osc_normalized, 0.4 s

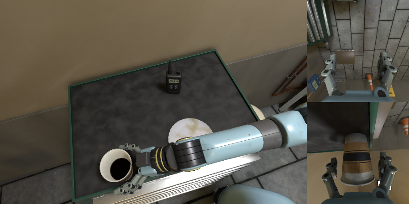R 620 -371 63, 83 -17 -53, 21 98 1, 104. L 618 241 163, 0 0 -100, 0 100 0, 104. Camera 513 -234 639, -7 -50 -86, -96 26 -7

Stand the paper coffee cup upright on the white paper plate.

[0.023, -0.006, -0.016, 0.000, 0.000, 0.000, -1.00, 0.000, 0.000, 0.000, 0.000, 0.000, 0.000, -1.00]
